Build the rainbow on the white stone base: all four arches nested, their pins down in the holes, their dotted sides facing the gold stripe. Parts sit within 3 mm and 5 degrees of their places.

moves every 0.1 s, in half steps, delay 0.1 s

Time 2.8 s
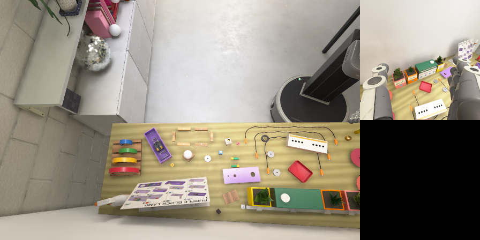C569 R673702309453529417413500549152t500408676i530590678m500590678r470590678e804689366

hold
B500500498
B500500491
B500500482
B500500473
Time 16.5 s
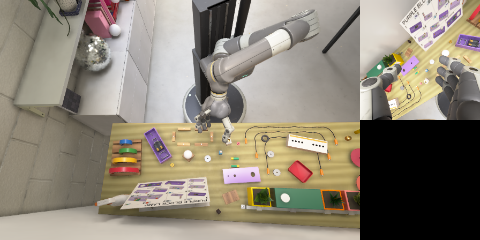C569 R511713313491583445430534563090t500441676i530554678m500554678r470554678e603665404

R393522512497550488500t500509500i500495500m500495500r500495500
R393522512497548488500t500503500i500501500m500501500r500501500
R393524510495548489500t500501500
R391526511492548488500
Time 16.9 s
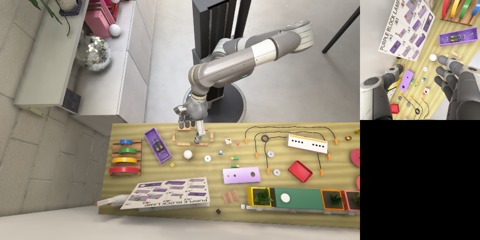C569 R487718316479584449462541583084t500445676i530552678m500552678r470552678e594663390

R393528510490548488500
R393530510490546488500e440504438
R395534510490546486500
R395536510488546487500
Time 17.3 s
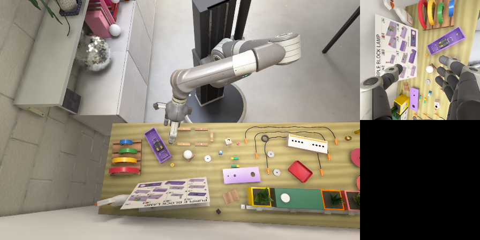C569 R462725318471583453498549587087t500444676i530554678m500554678r470554678e581662377

R395536512486546487500
R395536512485544485500
R395538510485544484500
R393538510484544482500e407512458
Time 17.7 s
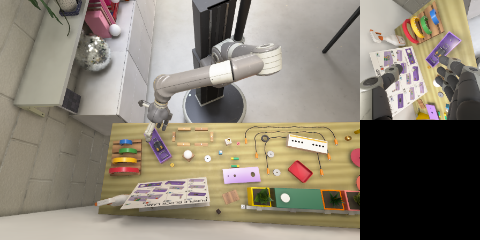C569 R439733321465583456534555576087t500444676i530554678m500554678r470555678e562662366

R395538510484542480500e400516462
R397538511483542478500e395520468
R397536511483540476500e390526471
R398536509484538473500e385526483
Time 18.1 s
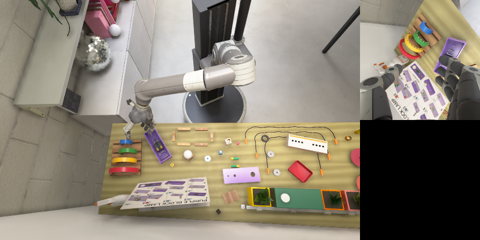C569 R415741324465584458566554553087t500444676i530555678m500555678r470555678e539665358

R405534509485534471500e380522497
R411532509485532469500e382522509
R417530507484530467500e380528516
R421528506486526465500e380542518
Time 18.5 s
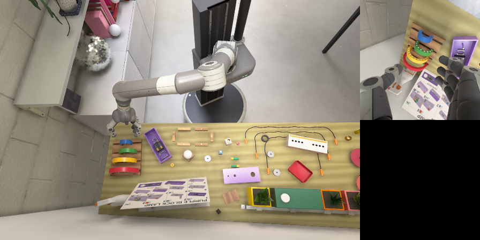C569 R394749326474586457588540527087t500444676i530555678m500555678r470555678e512670357

R423528506488524464500e378558518
R426530505489522462500e377568527
R433530505491518461500e377572544
R451526504491512469500e405558544
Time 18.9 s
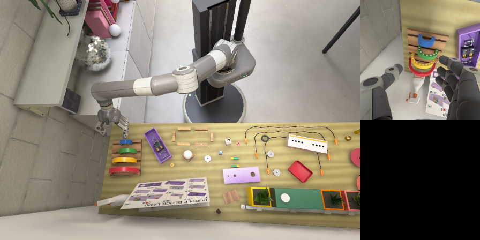C569 R378755327492588453599513507087t500444676i530555678m500555678r470555678e485682362

R473522500493508481500
R491512496495504491500
hold
hold
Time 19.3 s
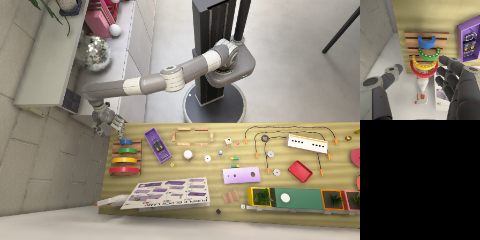C569 R372759328501587450600500501087t500444676i530555678m500555678r470555678e470691369

hold
hold
hold
R502508499
R504520499
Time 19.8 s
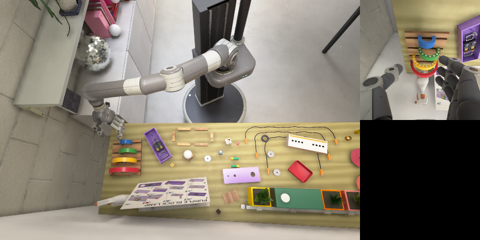C569 R372759328501586450600500501087t500444676i530555678m500555678r470555678e470691369

R510538499500498500500
R514552498
R516566497500498500500
R518574497500496500500
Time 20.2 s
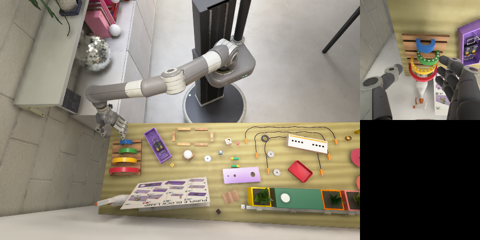C569 R374767327501586450600500502087t500444676i530555678m500555678r470555678e471694367

R518576497
R517570493
R512560490
R505546490
